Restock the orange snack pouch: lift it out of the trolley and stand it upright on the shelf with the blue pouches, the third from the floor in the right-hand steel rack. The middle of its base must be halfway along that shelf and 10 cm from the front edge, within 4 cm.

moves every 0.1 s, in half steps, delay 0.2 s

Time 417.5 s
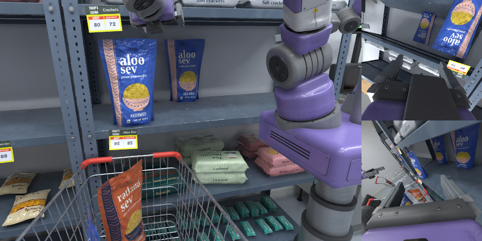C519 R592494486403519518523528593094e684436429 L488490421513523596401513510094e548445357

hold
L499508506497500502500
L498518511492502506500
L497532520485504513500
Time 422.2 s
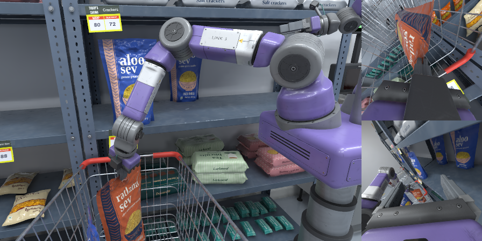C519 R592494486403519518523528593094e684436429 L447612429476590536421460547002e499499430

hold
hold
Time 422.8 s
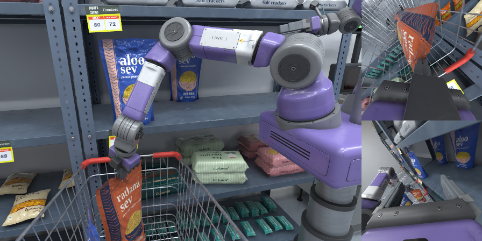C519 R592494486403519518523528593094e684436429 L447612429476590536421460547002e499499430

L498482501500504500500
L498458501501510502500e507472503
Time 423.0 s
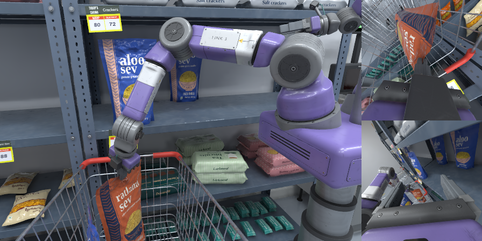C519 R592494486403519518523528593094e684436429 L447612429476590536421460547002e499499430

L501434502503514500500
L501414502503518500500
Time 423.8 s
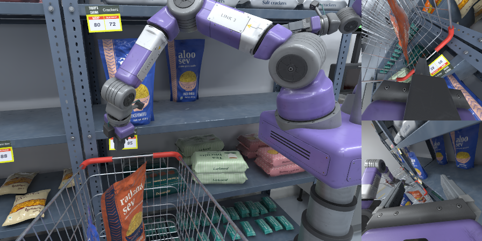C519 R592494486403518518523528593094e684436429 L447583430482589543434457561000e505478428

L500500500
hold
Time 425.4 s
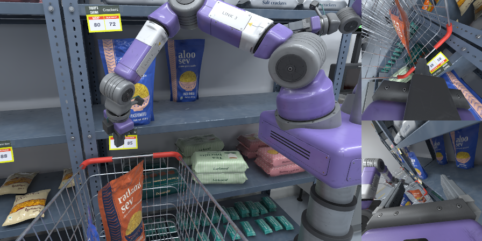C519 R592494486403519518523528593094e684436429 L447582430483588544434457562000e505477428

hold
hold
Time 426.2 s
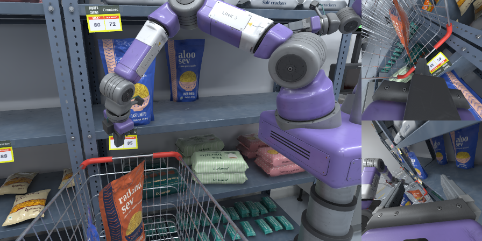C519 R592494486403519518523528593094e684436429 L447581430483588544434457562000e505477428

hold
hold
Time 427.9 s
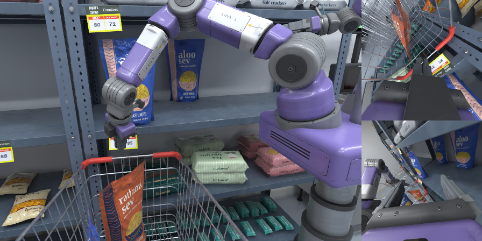C519 R592494486403519518523528593094e684436429 L448585430482589542432458559013e505478428

L517568493498480497540
L517568493498482497500
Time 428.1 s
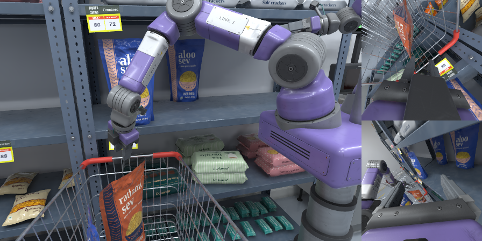C519 R592494486403519518523528593094e684436429 L450592429480589540428458556042e504481429

L513566494499484498493e490548514
L502558496499488498500
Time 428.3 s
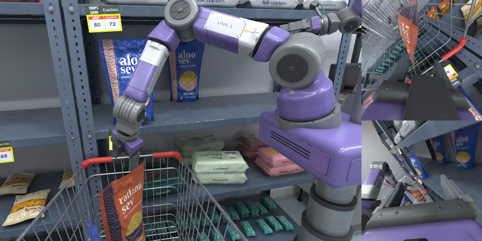C519 R592494486403519518523528593094e684436429 L452600428478590538423460550071e502485430

L490548497497494500460
L486536498498498501460
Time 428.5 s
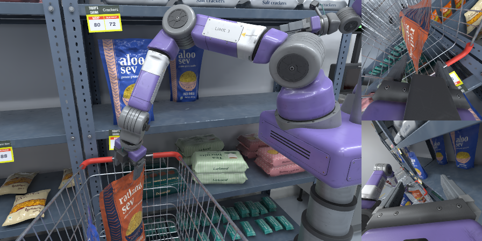C519 R592494486403519518523528593094e684436429 L453607428477590536420461546075e501490431

L487526499500500500462
L493514500
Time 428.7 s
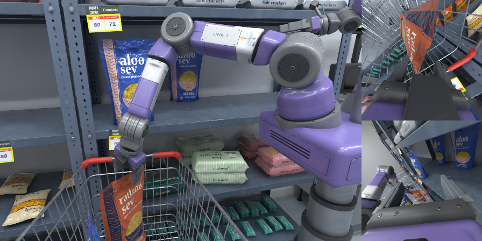C519 R592494486403519518523528593094e684436429 L452612427476591535419462545059e500495431

L497504500
hold
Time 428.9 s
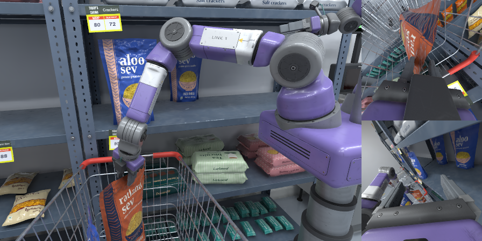C519 R592494486403519518523528593094e684436429 L450614427476591535419462545031e499499431

L500500500501500502471
hold
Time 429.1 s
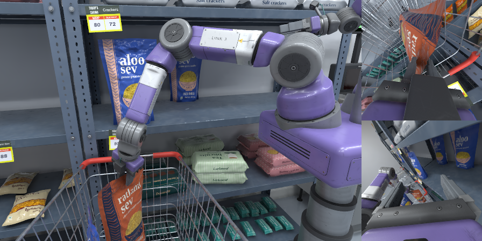C519 R592494486403519518523528593094e684436429 L450614427476591535419461545029e499499431

hold
hold
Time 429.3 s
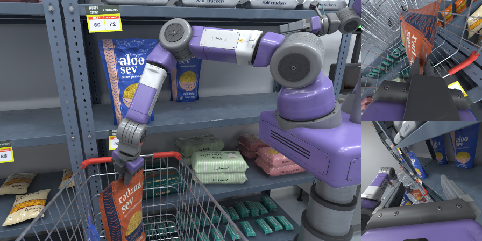C519 R592494486403519518523528593094e684436429 L450614427476590536420461545008e499499431

hold
hold
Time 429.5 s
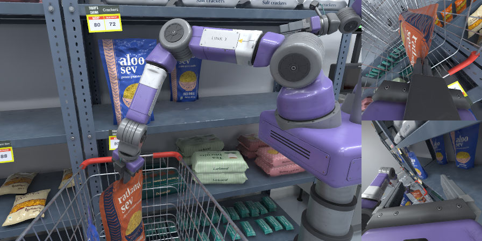C519 R592494486403519518523528593094e684436429 L450614427476590536420461545005e499499431

hold
hold
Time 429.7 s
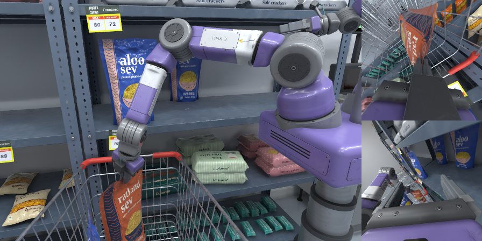C519 R592494486403519518523528593094e684436429 L450614427476590536420461545005e499499431

hold
hold
hold
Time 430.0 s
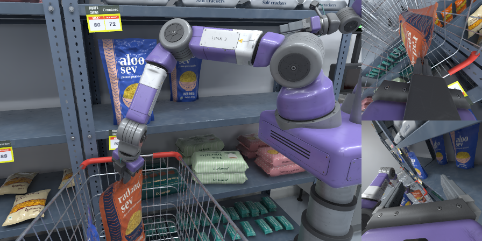C519 R592494486403519518523528593094e684436429 L450614427476590536420461545005e499499431

L500480500500504500500
L500458500500508500500
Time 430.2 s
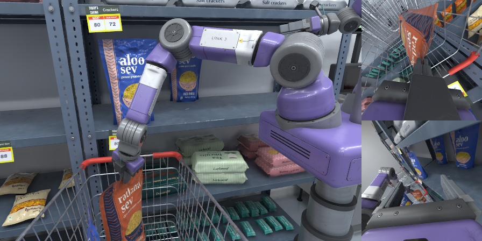C519 R592494486403519518523528593094e684436429 L450614427476590536420461545005e499499431

L501432502501514502500
L501410502501520502500
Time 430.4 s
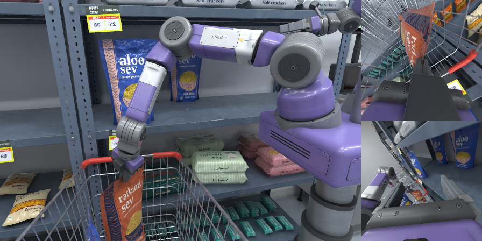C519 R592494486403519518523528593094e684436429 L450611427476590536421461547005e499498431

L500398503502522503500
L501392502504522502500e526428492
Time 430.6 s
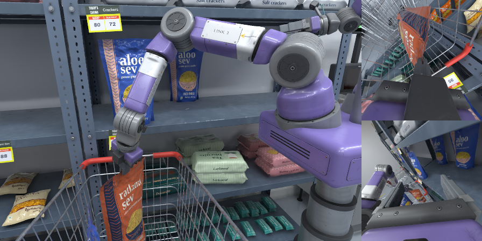C519 R592494486403519518523528593094e684436429 L450604427478590538424460551002e500492430

L502392503504522502500
L503394500501522502500
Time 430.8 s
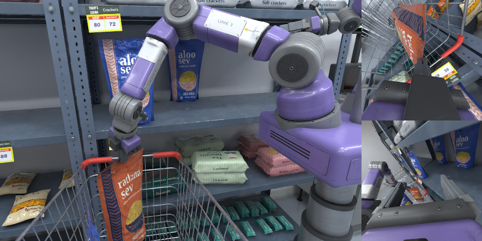C519 R592494486403519518523528593094e684436429 L450592428480589540429459557002e502484429

L501396502501522502500
L501396502504522502500
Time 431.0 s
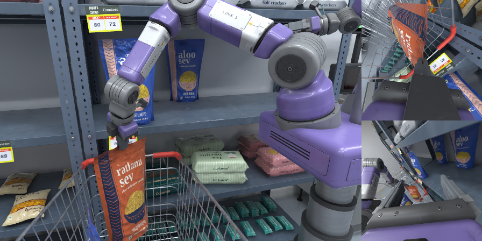C519 R592494486403519518523528593094e684436429 L451580428483589543434458562002e506476428

L504396502505522504500
L508394504505524504500e531450478
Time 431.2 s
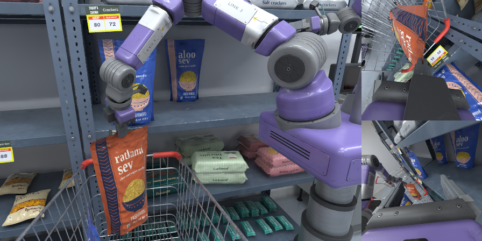C519 R592494486403519518523528593094e684436429 L451569428486589544440457567002e509469426

L511394505508526504500
L513396505510526503500
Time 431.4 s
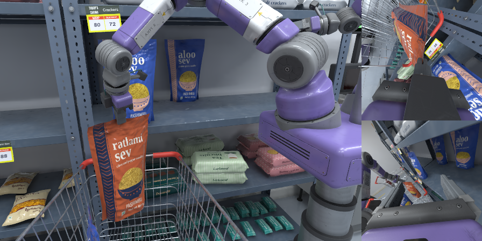C519 R592494486403519518523528593094e684436429 L451558428489587547446455571002e513462423

L516396506512526504500
L520396508515526504500
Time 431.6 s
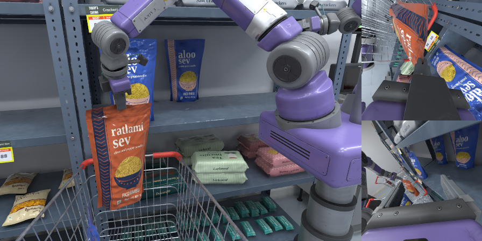C519 R592494486403519518523528593094e684436429 L453546429492586551454452575002e516457420

L522396511515528504500
L524396510516530506500e524474468
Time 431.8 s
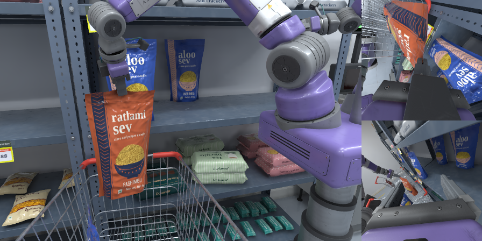C519 R592494486403519518523528593094e684436429 L455535430496583555462448577002e520452416

L524396510518528505500e523478469
L524396510518528505500
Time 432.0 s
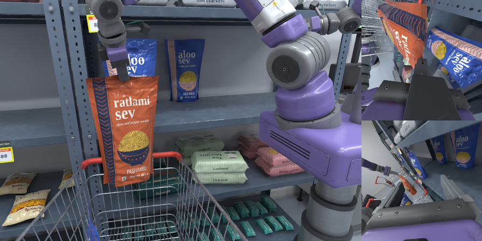C519 R592494486403519518523528593094e684436429 L457523431501580559472443577002e523448411

L525396507516528506500
L525402507515528504500
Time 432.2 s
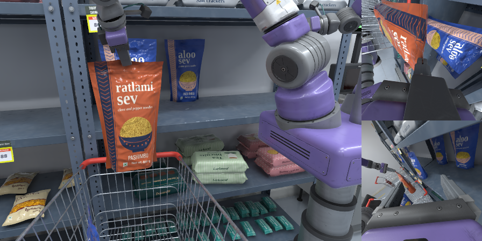C519 R592494486403519518523528593094e684436429 L460512432506577564481438576002e526445408

L521418505514522502500
L515440504511516502500
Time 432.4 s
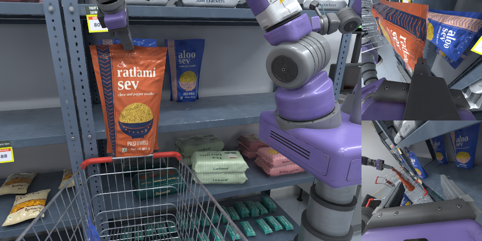C519 R592494486403519518523528593094e684436429 L462501433512573567490433574002e528443404

L508468504
hold
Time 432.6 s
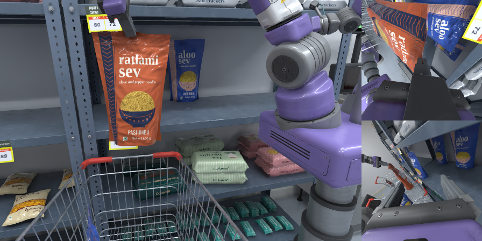C519 R592494486403519518523528593094e684436429 L464493433516570569496430572002e529443402

L500498500
hold
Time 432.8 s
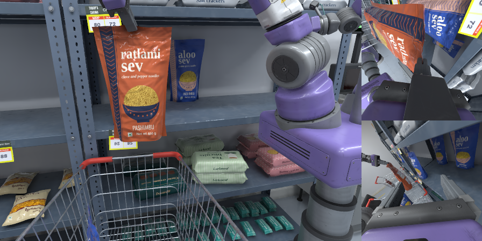C519 R592494486403519518523528593094e684436429 L465491433518569570498429571002e529443401

hold
hold
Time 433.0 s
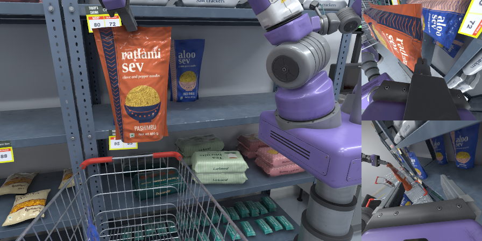C519 R592494486403519518523528593094e684436429 L465491433518569570498429571002e529443401

hold
hold
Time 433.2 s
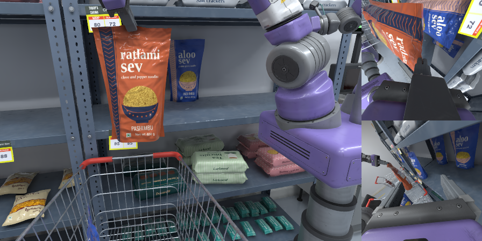C519 R592494486403519518523528593094e684436429 L465491433518569570498429571002e529443402

hold
hold
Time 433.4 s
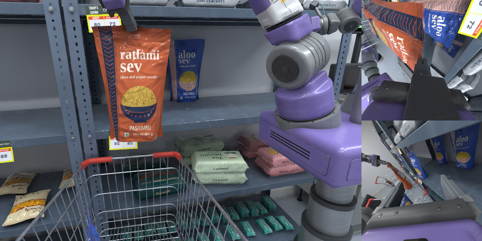C519 R592494486403519518523528593094e684436429 L465491433517569570498429571002e529443402

L512498511504504499500
L529498524507506500500
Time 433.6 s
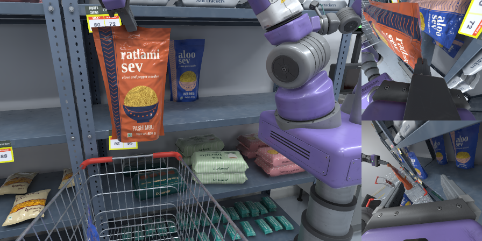C519 R592494486403519518523528593094e684436429 L465491433517569570498429571002e529443402

L544496538510506500500
L556494548513508498500
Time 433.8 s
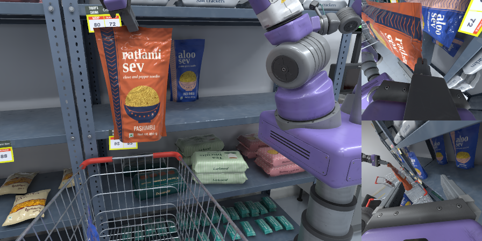C519 R592494486403519518523528593094e684436429 L467491435519568571499428569002e529442401

L568498558516512498500
L576498566517514500500
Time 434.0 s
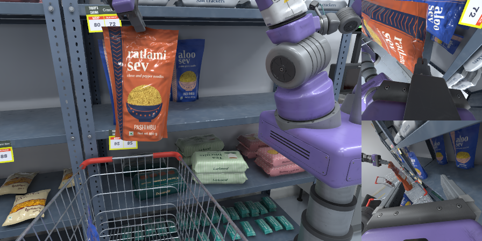C519 R592494486403519518523528593094e684436429 L472491440521565573500425566002e533440397

L578496570518512497500
L579494567518512497500
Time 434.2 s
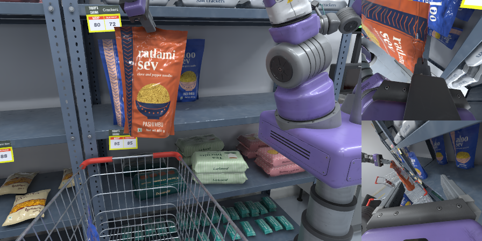C519 R592494486403519518523528593094e684436429 L480491447525560576503421562002e536438392

L579496567520514498500
L577496568520512498500
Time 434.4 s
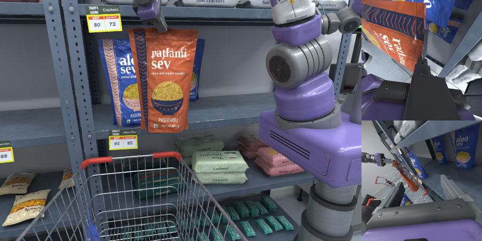C519 R592494486403519518523528593094e684436429 L488490455529555578505418556002e539438386

L574498570522512497500
L571500570527512496500
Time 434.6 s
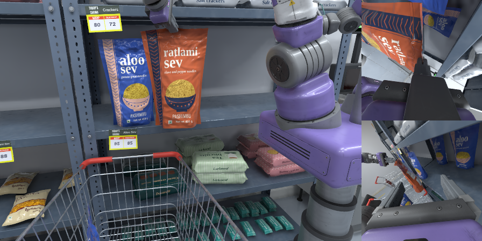C519 R592494486403519518523528593094e684436429 L497490462533549581508414550001e541438382

L567504568530510494500
L562504567530508491500
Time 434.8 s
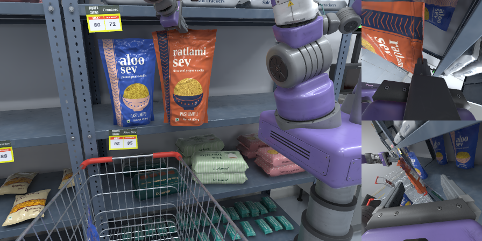C519 R592494486403519518523528593094e684436429 L505490470537542583509410542001e541438381

L558506565530508491500
L555506561530506491500
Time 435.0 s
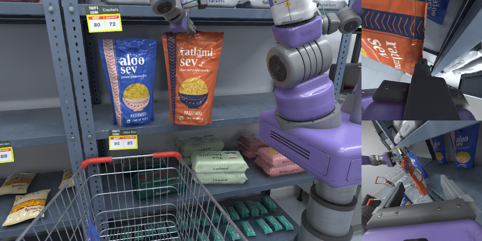C519 R592494486403519518523528593094e684436429 L512491478541532585508405531001e540438384

L554506562530506491500
L552504564530506491500
